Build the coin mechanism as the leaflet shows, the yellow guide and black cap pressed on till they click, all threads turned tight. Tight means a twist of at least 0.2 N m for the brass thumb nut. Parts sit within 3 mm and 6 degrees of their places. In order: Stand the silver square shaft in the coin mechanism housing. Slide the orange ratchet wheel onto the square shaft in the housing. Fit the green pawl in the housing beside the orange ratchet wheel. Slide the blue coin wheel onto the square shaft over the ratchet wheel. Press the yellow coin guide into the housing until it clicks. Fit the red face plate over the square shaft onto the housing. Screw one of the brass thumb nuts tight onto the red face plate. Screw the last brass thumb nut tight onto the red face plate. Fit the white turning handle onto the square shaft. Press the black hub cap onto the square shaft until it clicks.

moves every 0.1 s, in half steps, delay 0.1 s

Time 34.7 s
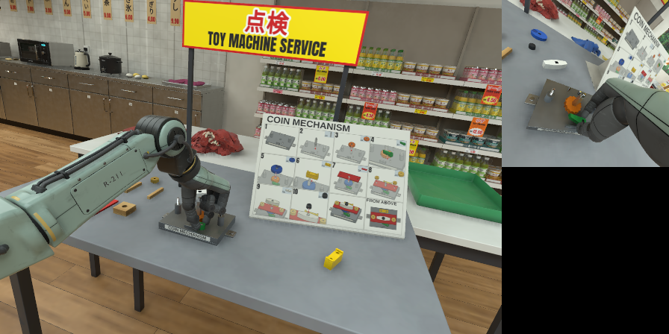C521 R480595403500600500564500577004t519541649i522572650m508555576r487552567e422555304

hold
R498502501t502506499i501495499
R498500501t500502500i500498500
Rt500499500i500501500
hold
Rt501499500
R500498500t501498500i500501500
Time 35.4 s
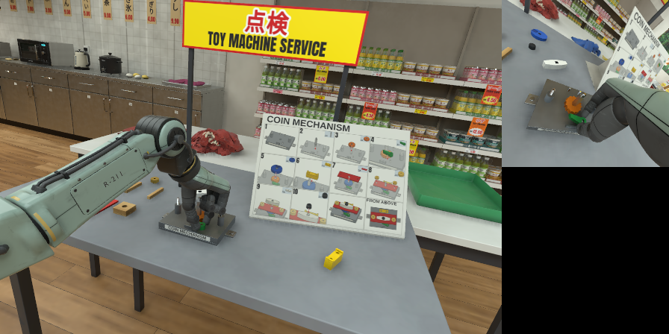C521 R480595403500600500564500577005t518540649i522573650m508555576r487552567e422555304

R500490500t501496500i499503500
R498478501t501495500i499504500
R498462501t501496500i500503500m500499502r500499502
R500448500i500501500m500501504r500498506
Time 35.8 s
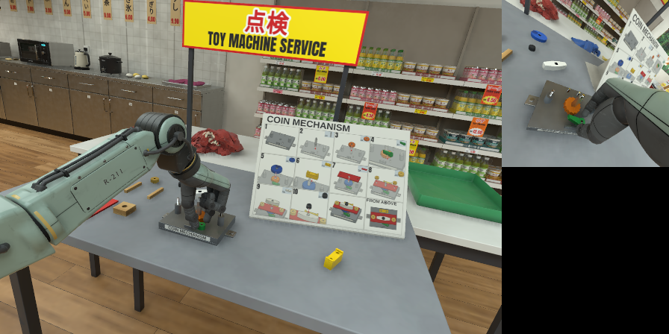C521 R480593403500600500564500577010t519536649i521576650m508555576r487552567e423555304

R503438501m500500506
R503440501i499500500m500499509r500499507
R500452500r500499506
R500464500m500500503r500498505
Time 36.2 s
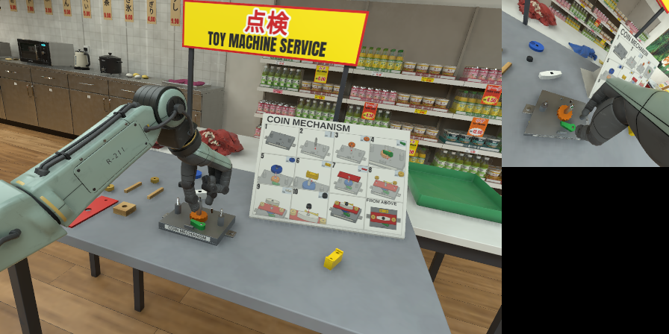C521 R480581403500600500564500576012t520534649i521577650m508554582r487550574e424555307

R500482500m500500503r500499503
hold
R500500500m500499503r500500501
hold
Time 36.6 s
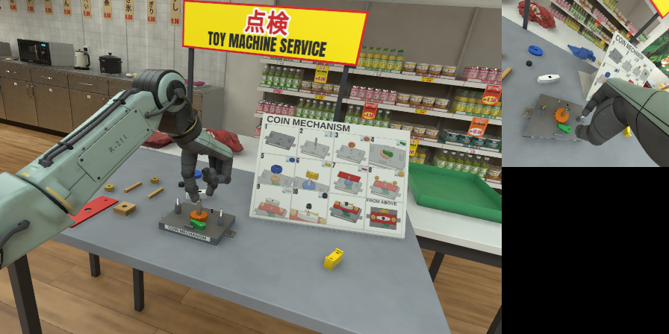C521 R480576403500600500564500577012t520534649i521577650m508553588r487548579e425555309

Rm500500501 B500500501
B503500507
B508500519
R499502503 B513500534
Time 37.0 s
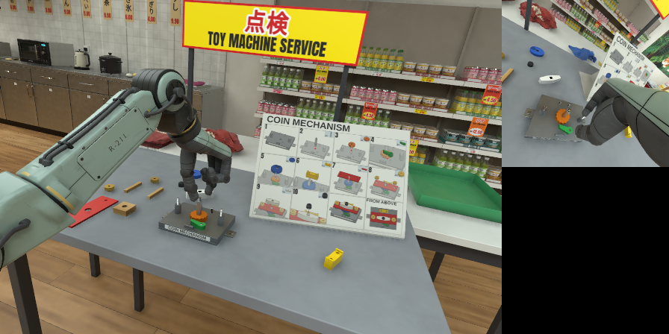C521 R479576405500600500563500577012t520534649i521577650m508553589r487548580e425555310

B517501545
B520501552
B522501555
R498498501 B522501555
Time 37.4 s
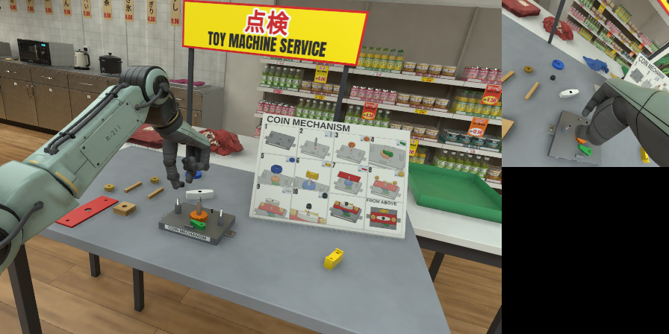C521 R463576420500600500552500585012t520534649i521577650m508553589r487548580e424555318

B520501552
B517501544
R500500498 B513501533
B508500519
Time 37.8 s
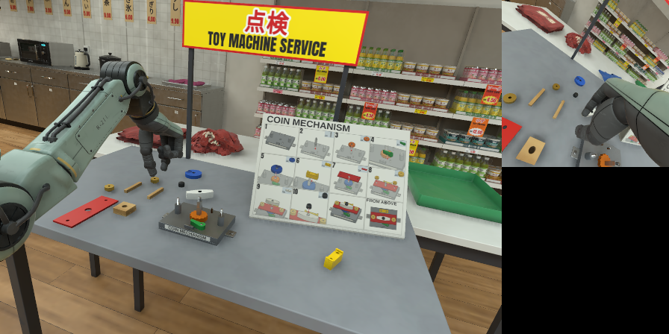C521 R444576435500600500539500592012t520534649i521577650m508553589r487548580e421555328

hold
R504498497
R504498497
hold
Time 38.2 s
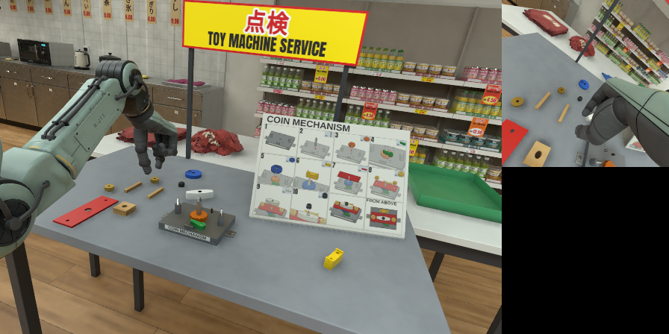C521 R442576436500600500537500593012t520534649i521577650m508553589r487548580e420555330

hold
R506502523500496500500t500499500i500501500
R516504548500490500500t500496500i500505500
R524508575500484500500t500492500i499508500
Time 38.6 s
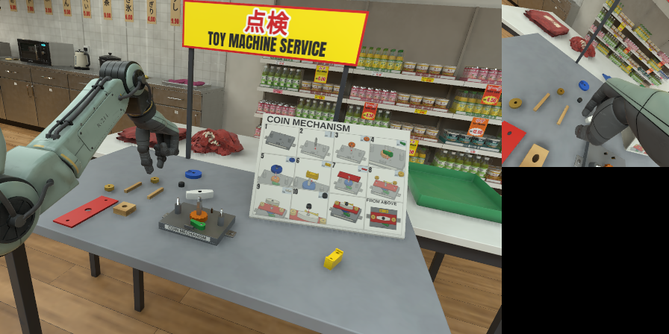C521 R443576439500600500535500594013t520534649i521578650m508553589r487548580e421555331

R529514593500482500500t500490500i499510500
R530520603500480500500t500489500i499511500
R530524601502478500500t500489500i500511500
R530526599502478502500t500489500i500511500
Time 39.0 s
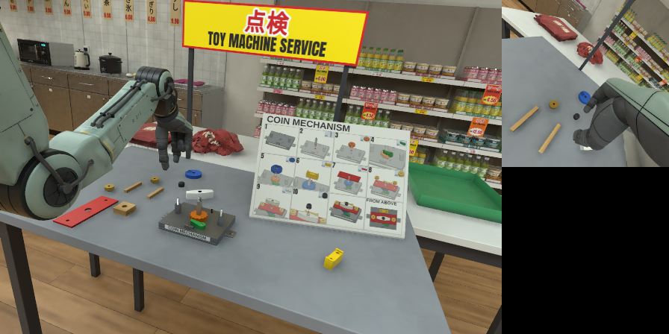C521 R449580459500600499521501598030t520522649i520590650m508553589r487548580e426551348

R529528595502480502500t500488500i500511500
R528528589502482500500t500488500i500511500
R525530581504482499500t500488500i500511500
R524530573504484499500
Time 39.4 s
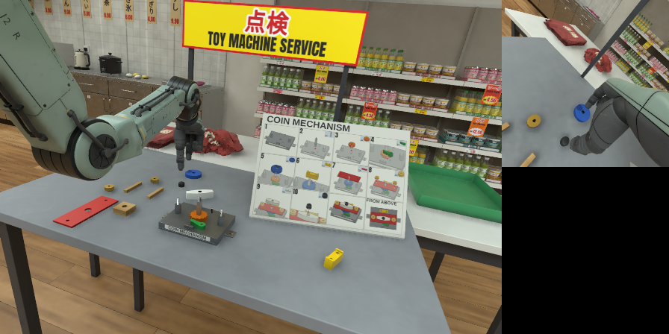C521 R455586480500600499505501600052t519508649i520605650m508553589r487548580e433543367

R520530564502486500500t500496500
R514526548502490500500
R508520527504494499500
R504512510
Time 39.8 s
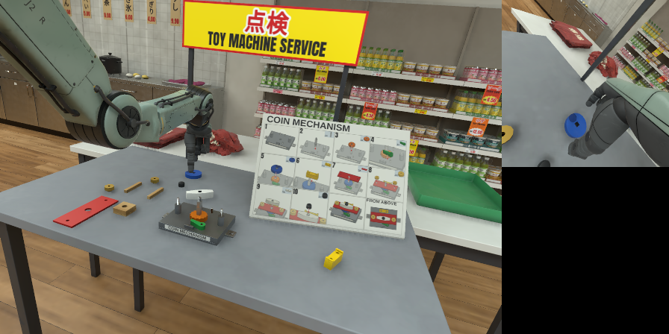C521 R459592492499600499496501600060t519502649i520610650m508553589r487548580e438533380

R500504502502498500500
hold
hold
hold
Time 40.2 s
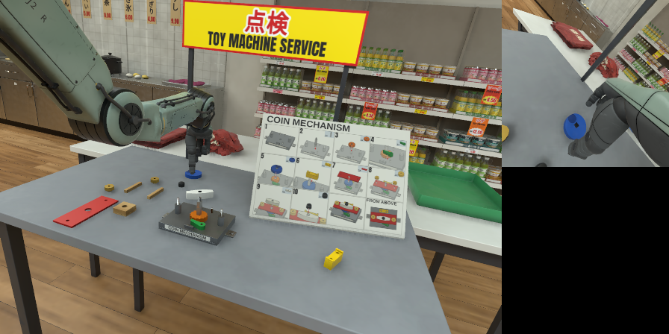C521 R459593493500600500494500600060t519502649i520610650m508553589r487548580e439532381

R500516500500502500500t500503500i500497500
R500532498500504500500t500505500i500495500
R499534496
R500526498t500504500i500495500
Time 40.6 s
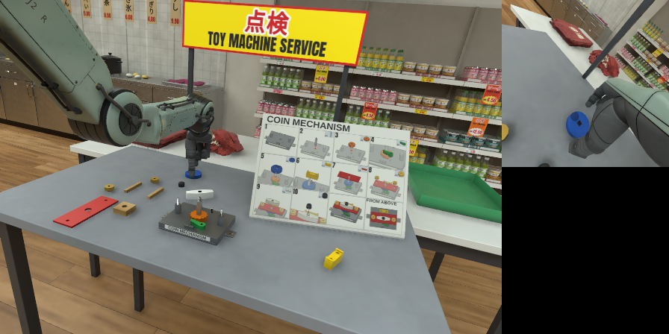C521 R460598492500600500496500600055t519505649i520606650m508553589r487548580e439532381

R500514500t500504500i500495500
R500504500t500504500i500495500
Rt500504500i500495500
Rt500504500i500495500
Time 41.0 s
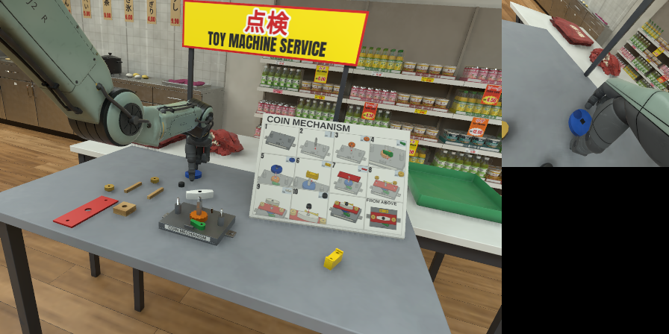C521 R460600492500600500496500600048t520510649i520601650m508553589r487548580e439532381

Rt500504500i500495500
Rt500504500i500495500
Rt500504500i500495500
Rt500504500i500495500
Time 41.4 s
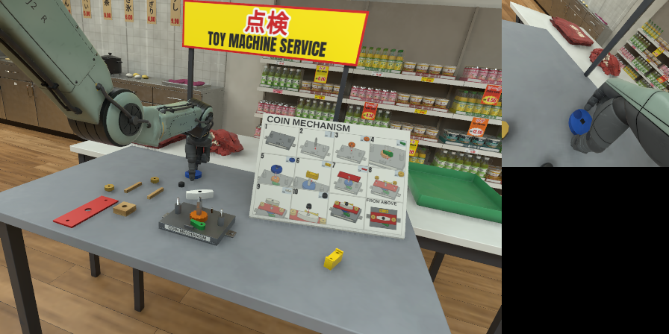C521 R460600492500600500496500600040t520514649i520595650m508553589r487548580e439532381

Rt500504500i500495500
Rt500504500i500495500
Rt500501500i500498500
Rt500505499i500495499m500500499r500500499
Rt501509499i501491499m500500496r500500496
Rt501510499i501490498
Rt501511499i501489498m500500496r500500496
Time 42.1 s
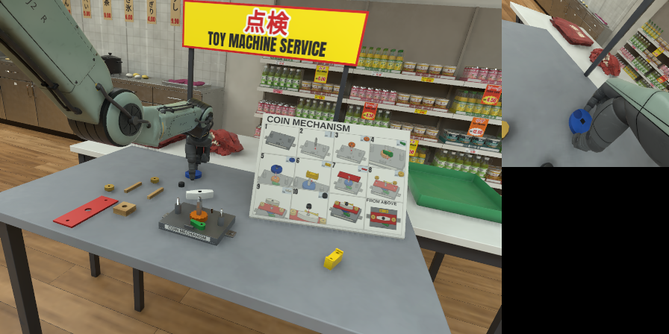C521 R459600492500600500496500600035t519518649i519590650m508553588r487548578e439532381

Rm500500496r500500497
R500498500m500500496r500500497
R500488498500504498500m500500496r500500497
R503478491500510498500m500500496r500501497
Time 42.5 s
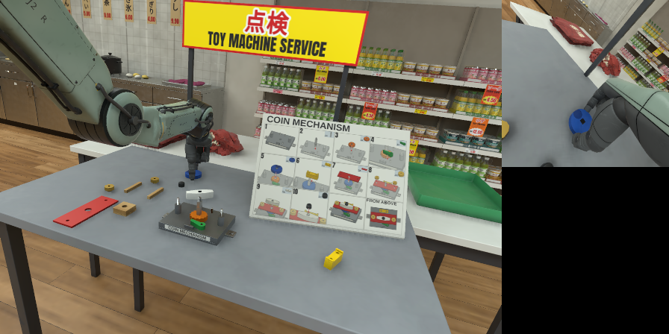C521 R460600492500600500497500600035t520518649i519590650m508553582r487548573e438533381

R506468473500520500500
R509462456500530500500t500512499m500500497r500501497
R510462446500532500500
R514464435500538500500m500501498r500501498
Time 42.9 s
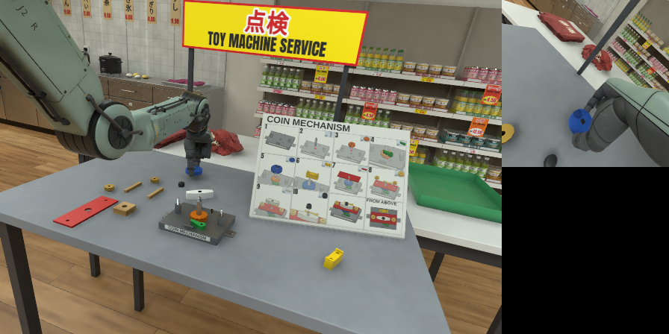C521 R461594487500600500511500599035t519518649i519589650m508553578r487549570e436538374

R518466422498544500500
R518468410498548500500t501511499m500501499r500502499
R521466400498552500500
R524468393498556498500
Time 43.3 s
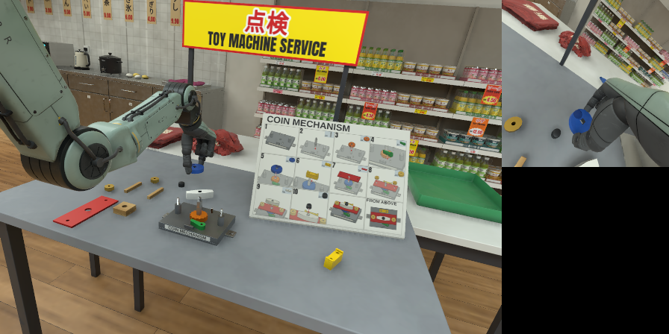C521 R464586470500600501541499591035t519518649i519590650m508554576r487551568e431546360

R525472391498556498500
R525476391498556500500
R525478391498558500500
R523480391496558499500
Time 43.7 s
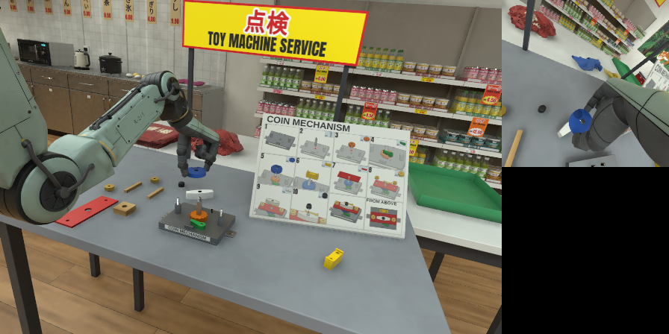C521 R469580447500600501575499566035t519518649i519590650m508554576r487552568e426552345

R523486391496556499500
R523492399498550500500
R519498414498542500500
R514504435496534501500
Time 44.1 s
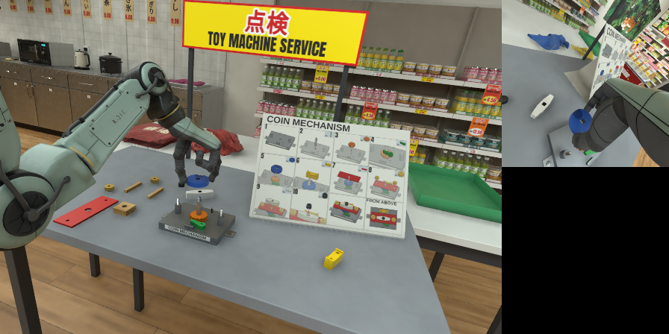C521 R474576424500600502595499531035t519518649i519590650m508554576r487552568e423554334

R508510462496522501500
R504510485496510499500
R501506496498504498500
hold
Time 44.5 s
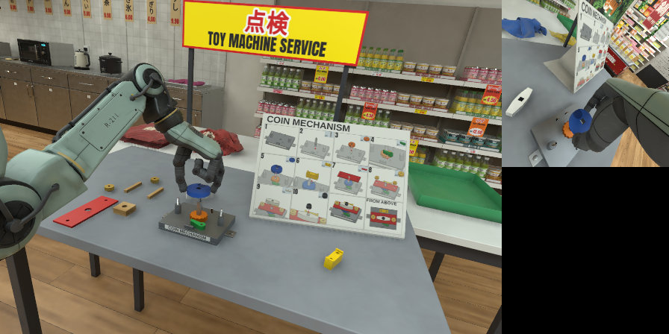C521 R476578414501600500599499513035t519518649i519590650m508554576r487552568e422555330

R500500500
hold
R502502500
R504506499
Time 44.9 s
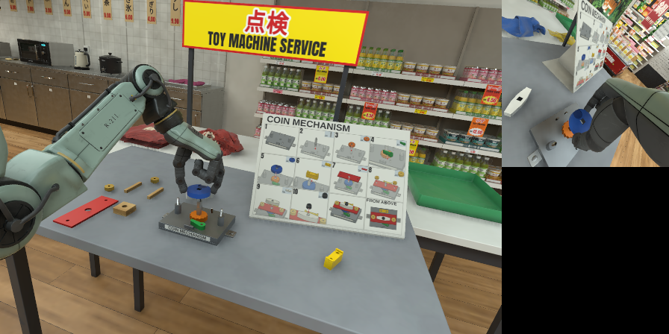C521 R477578414501600500599499513035t519518649i519590650m508554576r487552568e422555330

R504508497
R502510498
R500510498
R500512500
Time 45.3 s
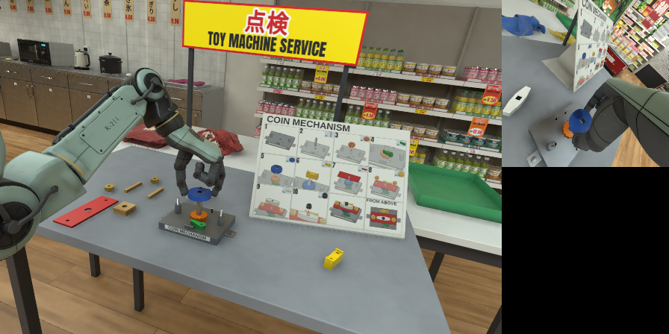C521 R477580413501600500599499513035t519518649i519590650m508554576r487552568e422555330

R500512500
R500510500
R500510500
R500512500
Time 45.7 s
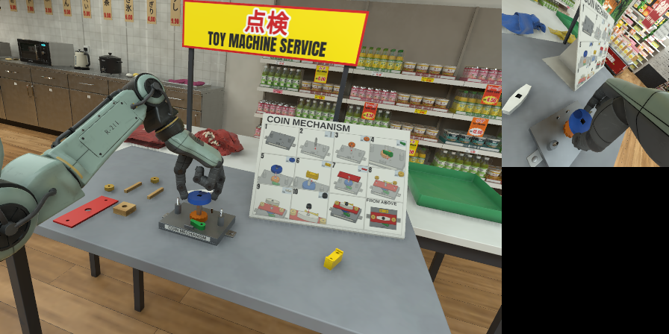C521 R477582414501600500599499513035t519518649i519590650m508554576r487552568e421555329

R500512498
R500510500
R500510500
R500510500
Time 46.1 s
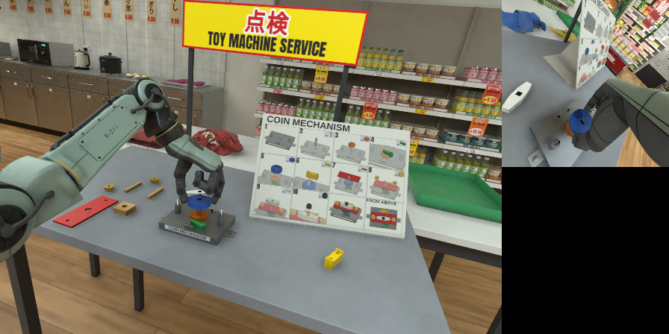C521 R477585413501600500599499513035t519518649i519590650m508554576r487552568e421555328

R500510500
R500510500
R500512500
R500512500
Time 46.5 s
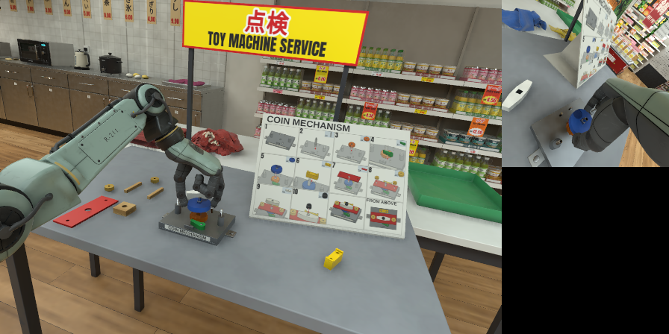C521 R477588413501600500599499513035t519518649i519590650m508554576r487552568e421555327

R500510500
R500510500
R500512500
R500512500
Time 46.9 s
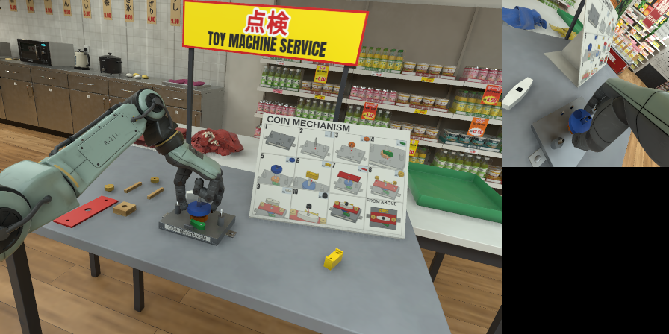C521 R477590413501600500599499513035t519518649i519590650m508554576r487552568e421555327

R500510500
R500510500
R500508500
R500504498
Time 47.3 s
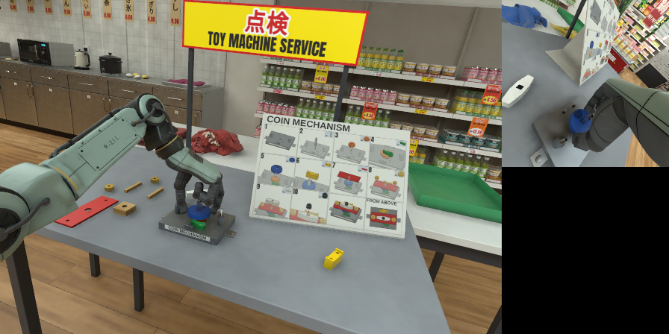C521 R477592414501600500599499513035t519518649i519590650m508554576r487552568e420555326

hold
R500502500t500511499i502489499
hold
Rt500506499i501494499
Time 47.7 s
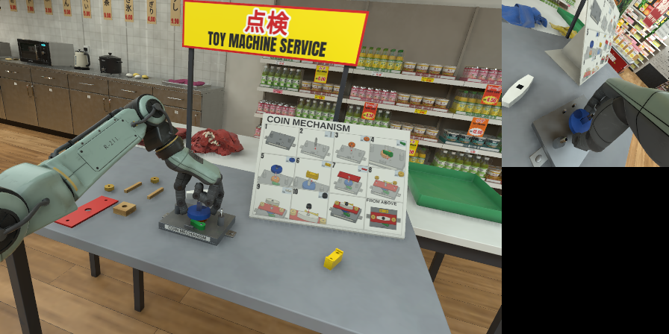C521 R477593413501600500599499513035t519518649i520590650m508554576r487552568e420555326

R500500500t500501500i499499500
Rt500499500i499500500
Ri500501500
Rt500499500
Ri500501500
Rt501495500i500504500
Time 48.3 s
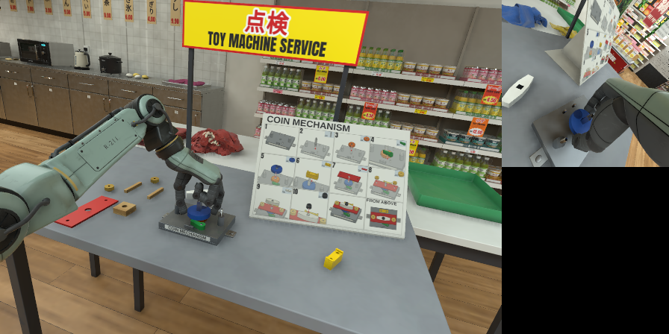C521 R477593413501600500599499513038t519516649i519592650m508554576r487552568e420555326

Ri500507500m500499506r500498505
Rt500498500i500505500m500500507r500499506
R500496500t500501500m500500507r500499506
R500484500t500499500i500503500m500500507r500499506
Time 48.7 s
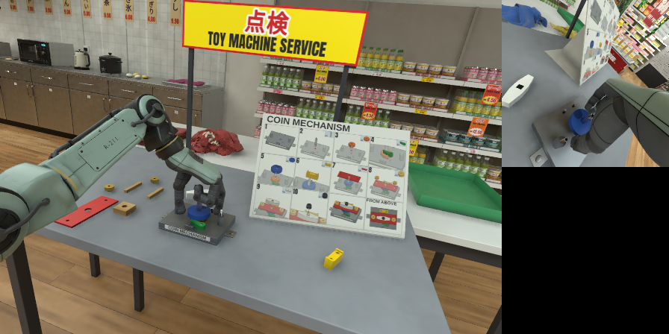C521 R477593413501600500599499513044t519512649i519598650m508554582r487550573e420555326

R504468499500498500500t500495500i500507500m500499506r500498505
R521440493500490500500t500491500i500509500m500499505r500498504
R544422485500480500500t500493500r500499503
R575436476500476502500
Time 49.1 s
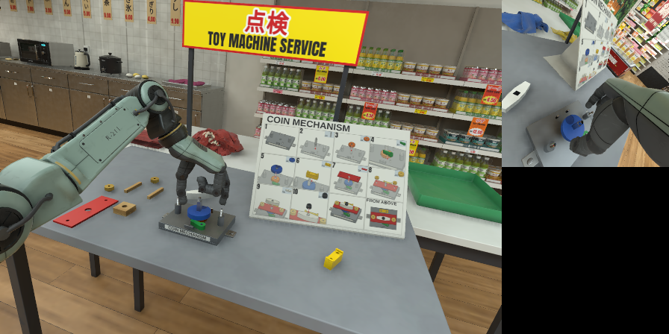C521 R480583412501600500598499518053t519507649i519605650m508553589r487548579e421555327

R596462469500476502500
R606484465500478500500
R606498467500478498500
R608510467500478498500
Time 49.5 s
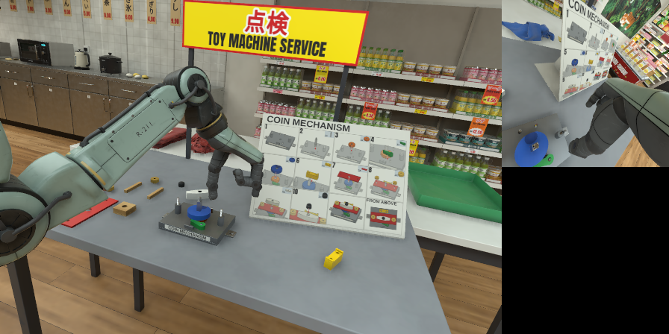C521 R501575406499600500593501536056t520505649i519607650m508552590r487548580e425555329

R614518464500476498500
R617524461500476498500
R617530461502476498500
R615536462502474500500
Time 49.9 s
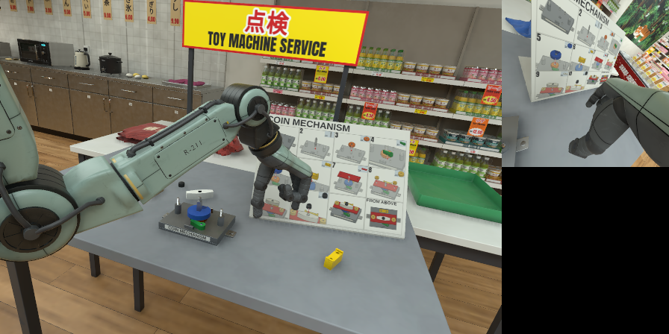C521 R526579398500600500585501552056t520505649i519607650m508552590r487548580e435553332

R614538464500474500500
R604538467500478498500
R587538472500482498500
R562532480500486498500
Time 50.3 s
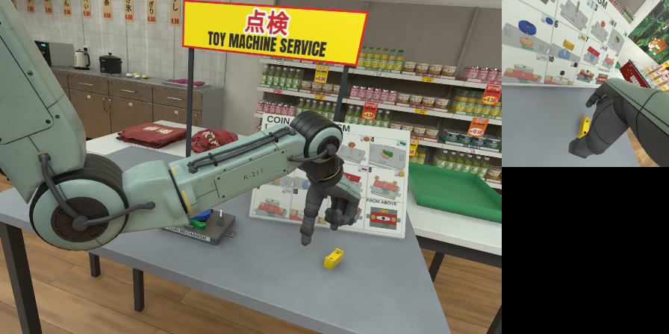C521 R550587390499600500574501567056t520505649i519607650m508552590r487548580e452549334

R535522488502492498500
R514514496502496500500
hold
hold
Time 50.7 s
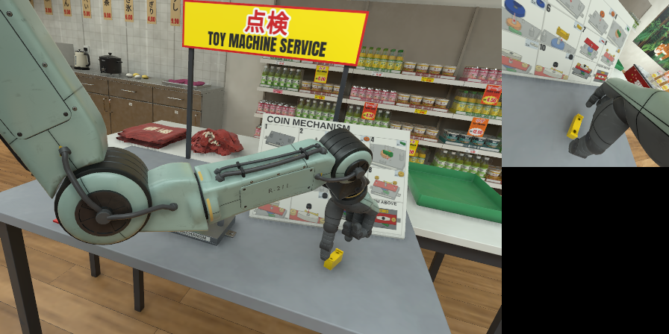C521 R557591387499600501570500572056t520505649i519607650m508552590r487548580e459546334

hold
hold
R498512500498498498500t500504500i501496500
R498522498498494498500t500506500i501495500
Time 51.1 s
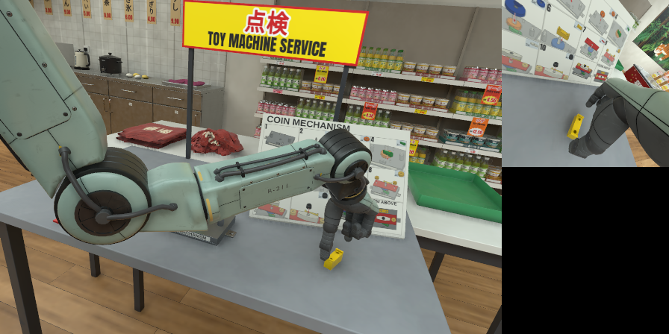C521 R557592387500600500570500571056t520505649i519607650m508552590r487548580e459546334

R498528498i500495500
R500526500500498500500t500505500i500495500
R500524500t500504500i500495500
R500516500t500504500i500495500
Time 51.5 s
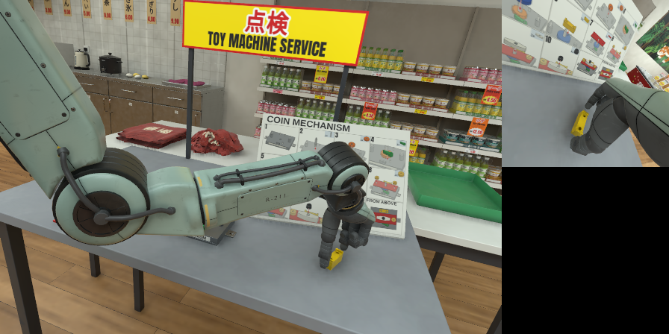C521 R557598387500600499568500573046t519511649i520600650m508552590r487548580e459546334

R500510500t500504500i500495500
Rt500504500i500495500
Rt500504500i500495500
Rt500504500i500495500
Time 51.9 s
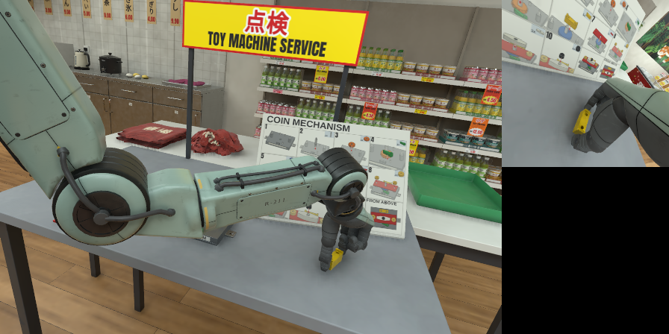C521 R557600387500600499568500573038t519516649i520594650m508552590r487548580e459546334

Rt500504500i500495500
Rt500504500i500495500
Rt500504500i500495500
Rt501500500i500499500
Rt501505499i501495499m500500499r500500499
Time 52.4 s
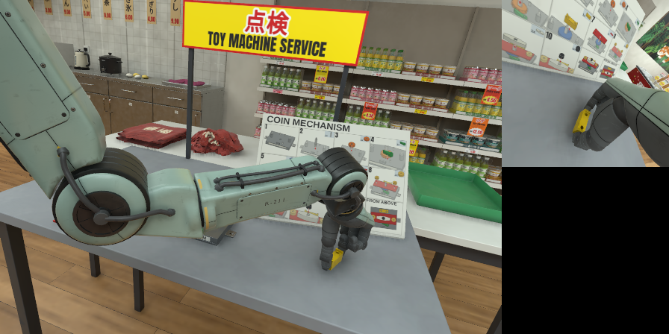C521 R557599387500600499568500573032t519520649i520588650m508552590r487548580e459546334

Rt501512498i502489498m500499496r500500496
Rt501516498i502485497
Rt500515498m500500496r500500496
Rt500515498i501485497m500500496r500500497
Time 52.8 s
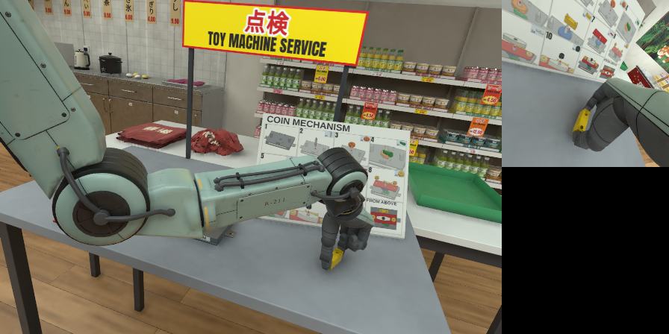C521 R557599387500600499568500573029t520521648i520587650m508552586r487548577e459546334

Rm500500496r500500497
R498498500m500500496r500500497
R492488501500502500500m500500496r500501497
R483478507500508500500
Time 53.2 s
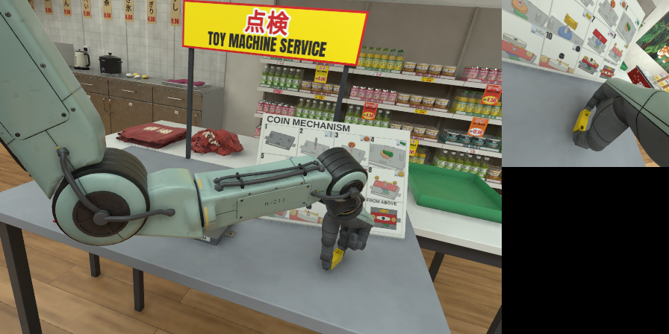C521 R557599387500600499568500573029t519522648i519587650m508552582r487548573e459546334

R453468522500522500500m500500497r500501497
R419460539500534500500
R400460548500542500500m500501498r500501497
R394464549500544500500
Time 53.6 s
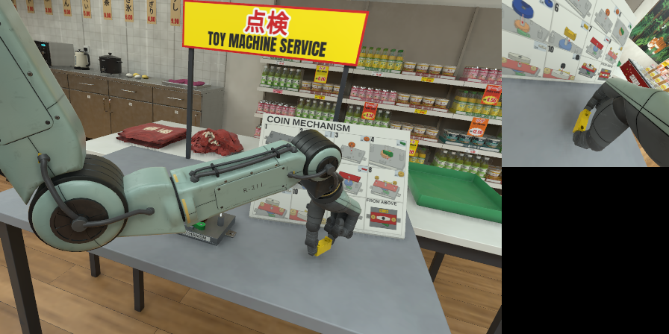C521 R544592393500600500581500559029t519522648i519587650m508552577r487549569e445551334

R392468549498544500500
R395472551498544500500m500501499r499502499
R395476551500542502500
R394480549500542502500
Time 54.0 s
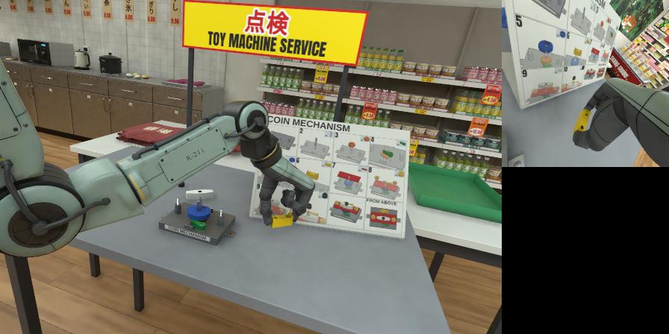C521 R524585403501600499594499533030t519522648i519587650m508553576r487551567e435553334

R394484549500542502500
R395490551500542502500
R395498551498542502500
R397506551498542502500
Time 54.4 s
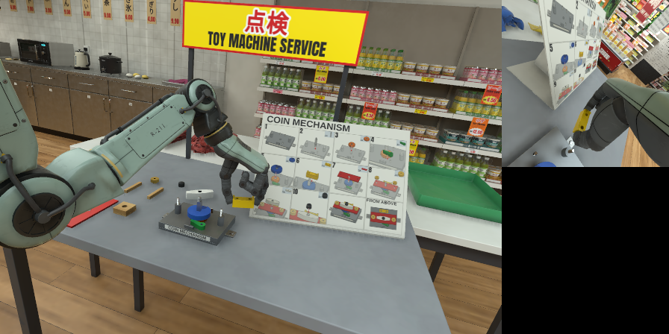C521 R501582413501600501600499502030t519522648i519587650m508554576r486552567e429553338

R411520542500536502500
R432534533500530502500
R458536519498522502500
R483526509498512502500
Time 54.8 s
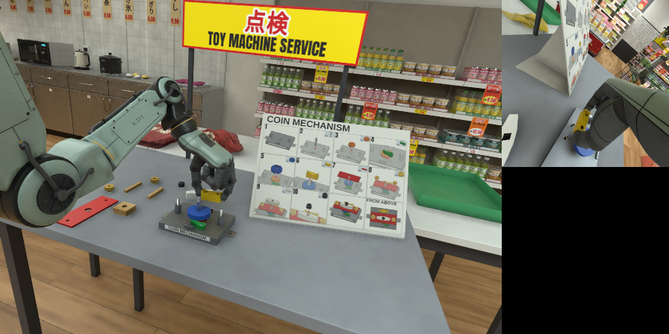C521 R482586422501600501597499474030t519522648i519587650m508554576r486552567e426551346

R496514503500506502500
R500504500500502502500
R500500500
hold
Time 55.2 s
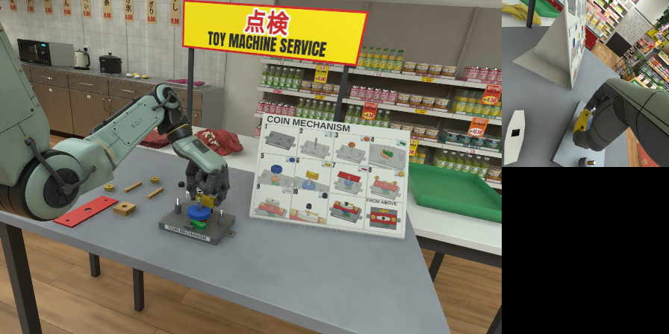C521 R480590423501600500595499468030t519522648i519587650m508554576r486552567e426551348

hold
R502502502500498500500
R505504503500496500500
R504508501
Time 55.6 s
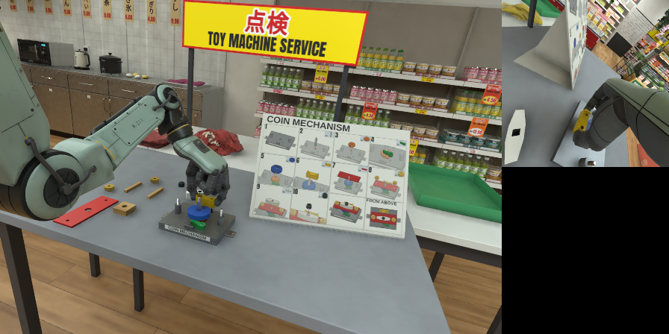C521 R480590424500600500595500469030t519522648i519587650m508554576r486552567e426551348

R502508500
R500510500
R498510500
R498510500
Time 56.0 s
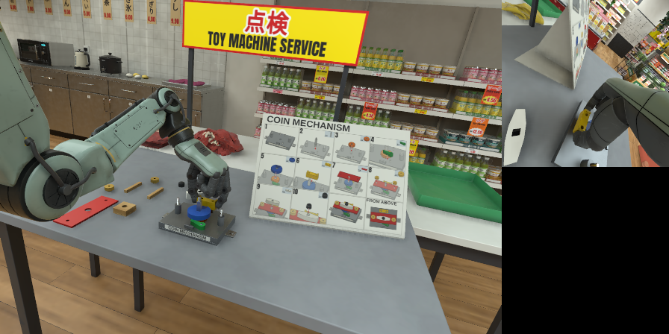C521 R481592424500600500595500470030t519522648i519587650m508554576r486552567e427551348

R500510500
R500510500
R500510500
hold
